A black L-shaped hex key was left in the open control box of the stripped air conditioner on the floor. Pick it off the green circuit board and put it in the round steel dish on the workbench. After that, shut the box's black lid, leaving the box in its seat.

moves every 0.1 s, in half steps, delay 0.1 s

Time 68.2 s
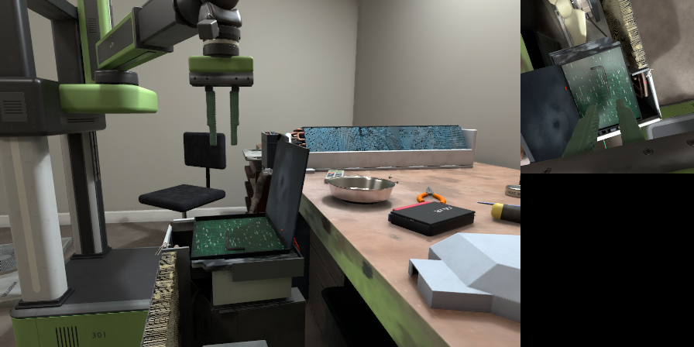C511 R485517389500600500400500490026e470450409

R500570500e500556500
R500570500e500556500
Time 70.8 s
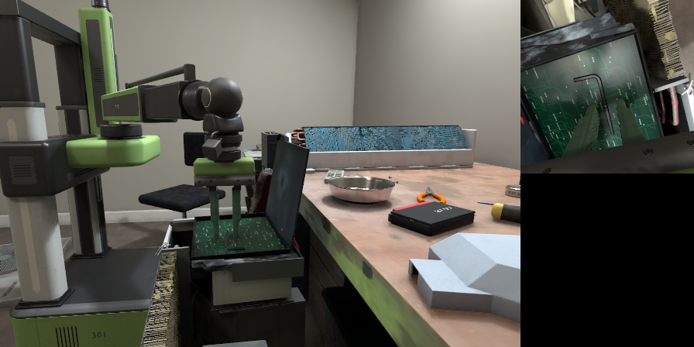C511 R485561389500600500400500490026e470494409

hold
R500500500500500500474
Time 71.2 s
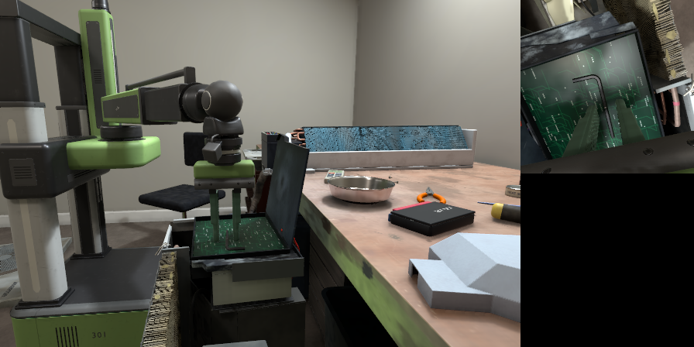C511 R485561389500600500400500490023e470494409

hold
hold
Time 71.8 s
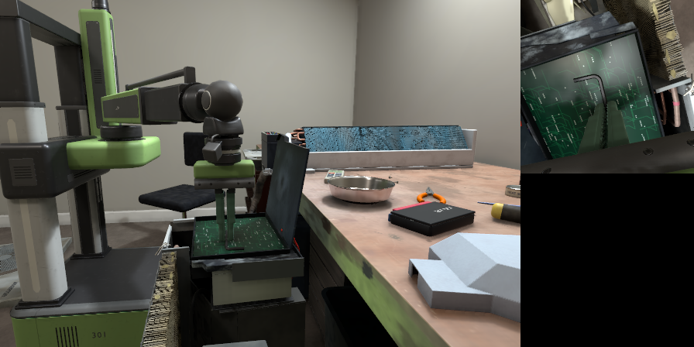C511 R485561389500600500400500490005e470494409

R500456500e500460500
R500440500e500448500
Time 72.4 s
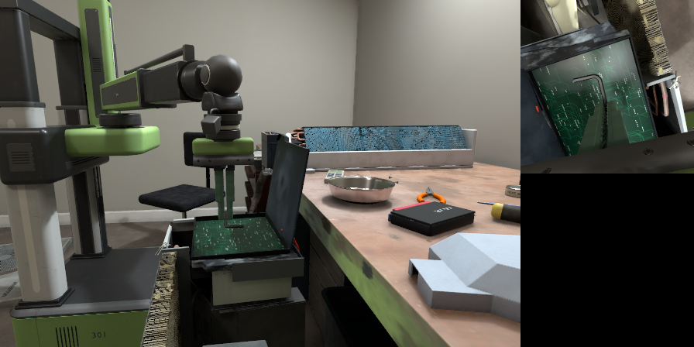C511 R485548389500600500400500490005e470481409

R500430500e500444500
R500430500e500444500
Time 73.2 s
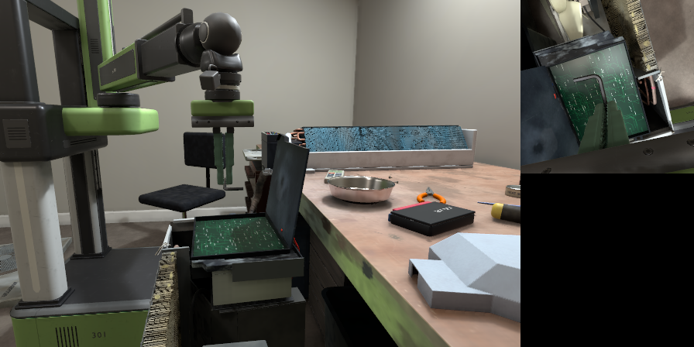C511 R485533389500600500400500490005e470466409

R496500536
R495500573
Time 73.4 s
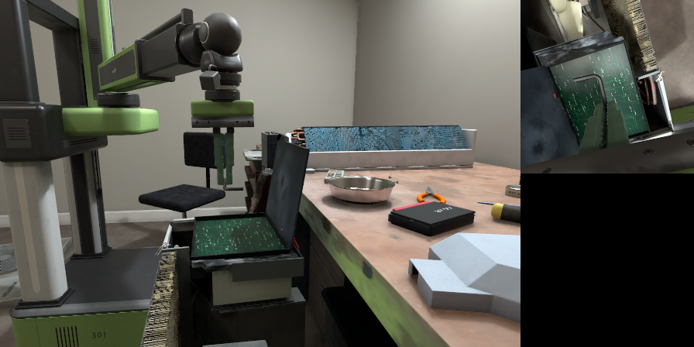C511 R485533389500600500400500490005e470466409

R493500613
R496500631
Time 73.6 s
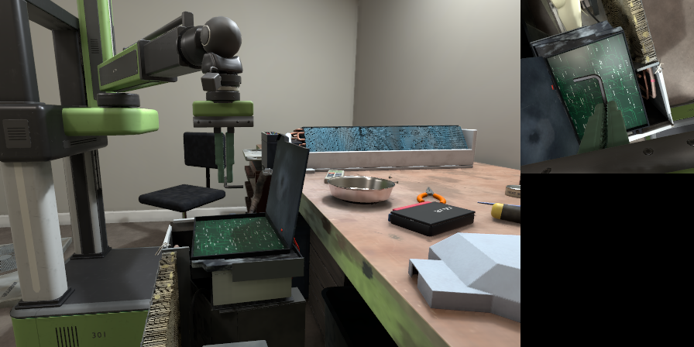C511 R485533396500600500400500490005e469466413

R502500640
R511500641
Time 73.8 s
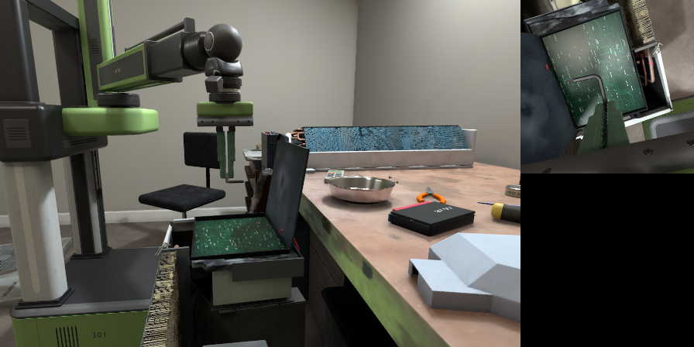C511 R484533407500600499400500490005e468466424

R522500638
R536500636
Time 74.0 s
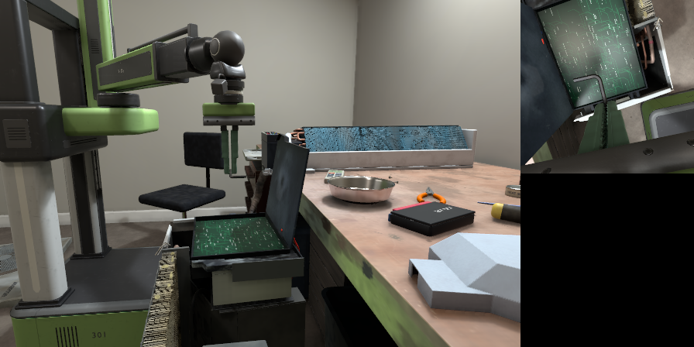C511 R486533419500600499400500490005e468466435

R560500625
R582500608
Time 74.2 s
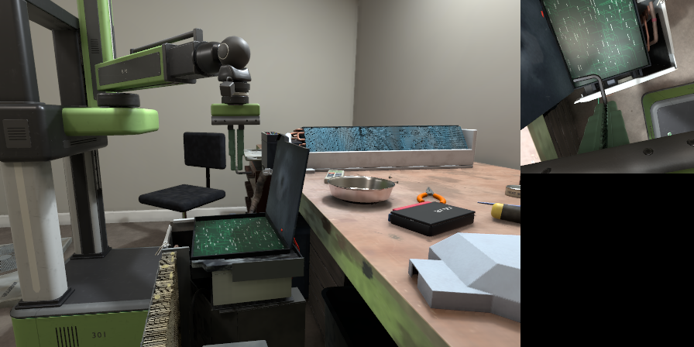C511 R489533431500600499400500490005e469466445

R607500577
R625500546
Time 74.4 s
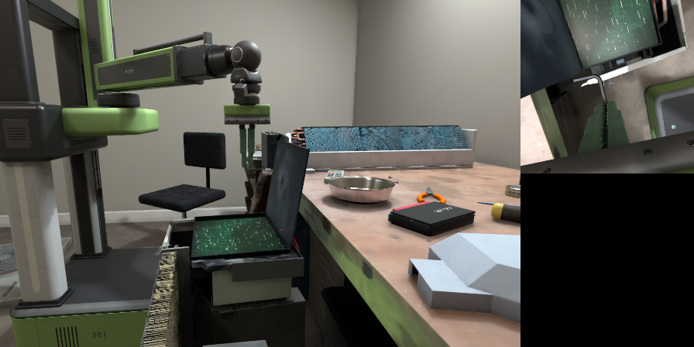C511 R496533440499600499400499490005e474466454

R635500509
R638500482
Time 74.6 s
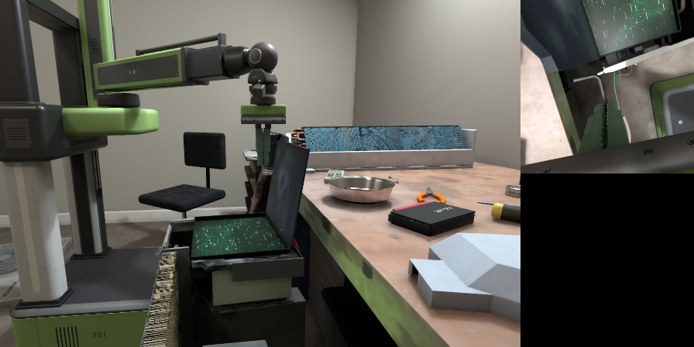C511 R507533443499600500400499490005e484466457

R636500460
R631500445
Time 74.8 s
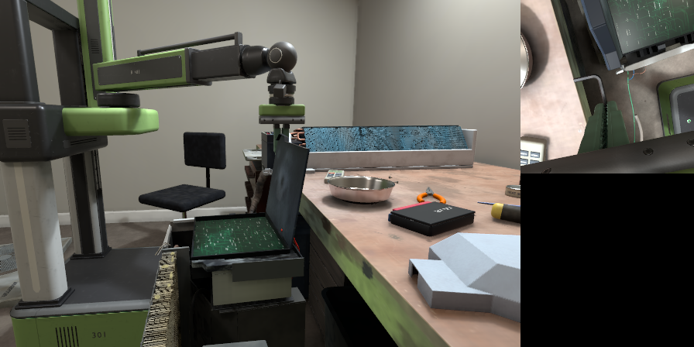C511 R518533442499600500400499490005e495466456

R627500433
R623500425
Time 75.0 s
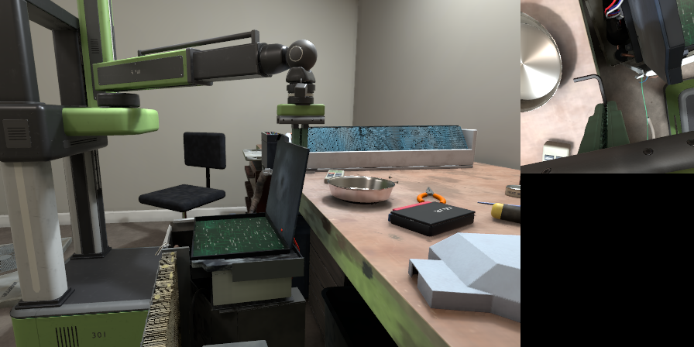C511 R530533437499600500400499490005e506466451

R619500420
R614500417
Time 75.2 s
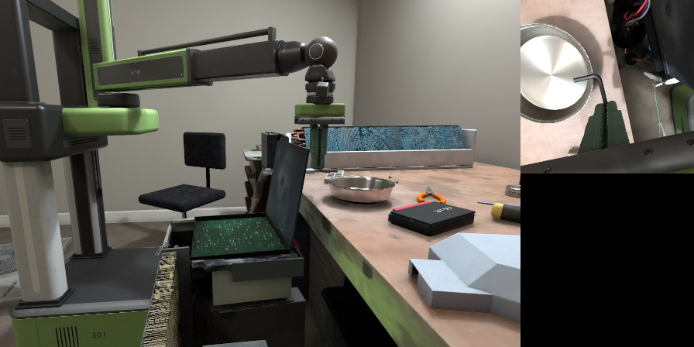C511 R540533430499600500400499490005e517466445

R602500421
R586500430
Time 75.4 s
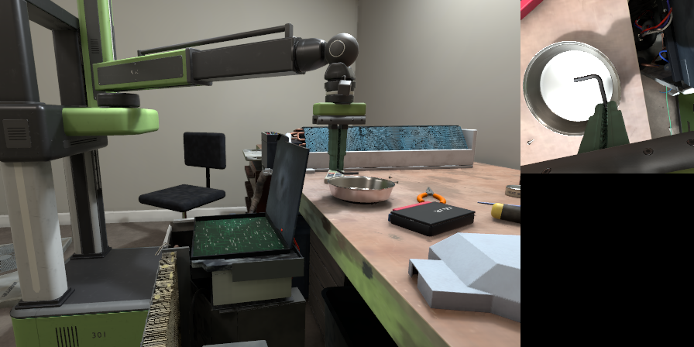C511 R550533423499600500400499490005e526466438

R557500453
hold
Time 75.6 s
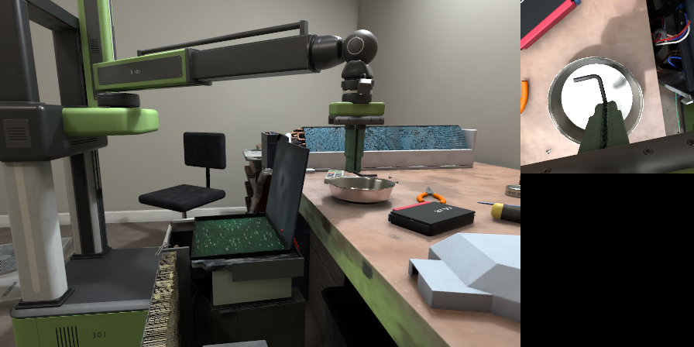C511 R557533417499600500400499490005e534466431

hold
R501500498
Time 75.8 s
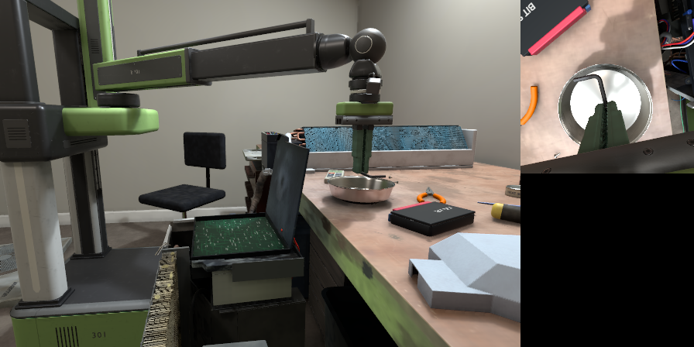C511 R559533415500600500400500490005e538466429

hold
R500500500
R495500508
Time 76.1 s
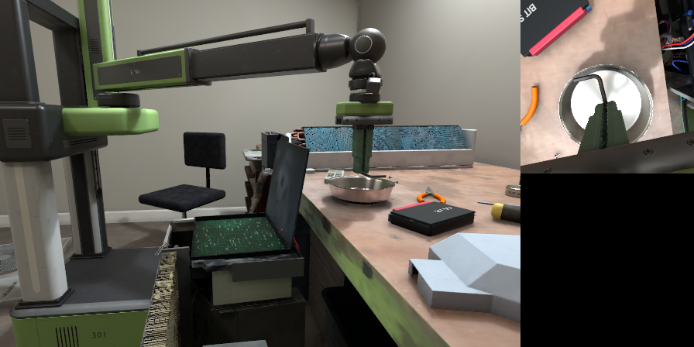C511 R559533415500600500400500490005e538466428

R484500521
R481500526
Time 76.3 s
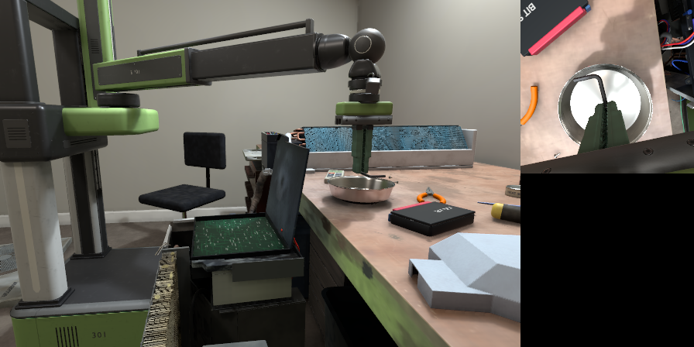C511 R558533416500600500400500490005e538466429

R485500519
hold
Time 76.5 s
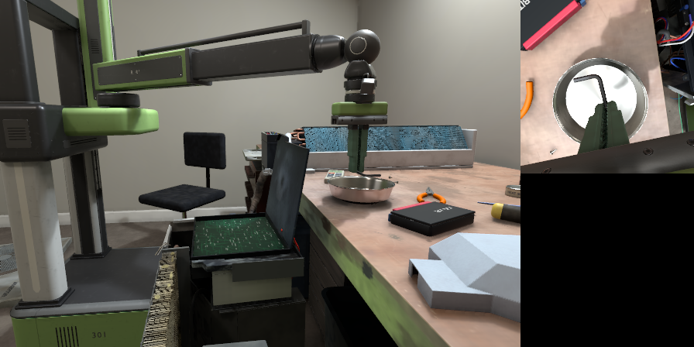C511 R557533418500600500400500490005e536466431

hold
hold
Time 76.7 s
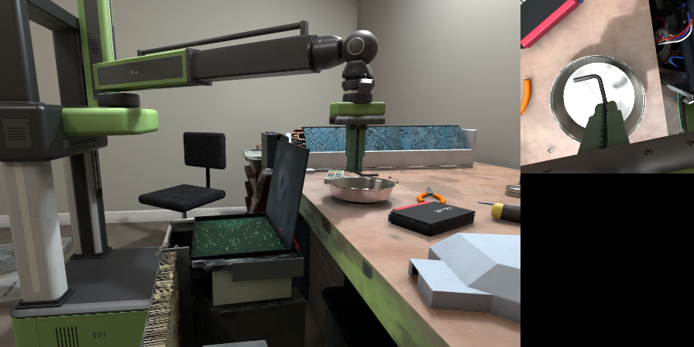C511 R556533419500600500400500490005e535466432

hold
R500510500e500510500
R500526500e500528500
R500546500e500542500
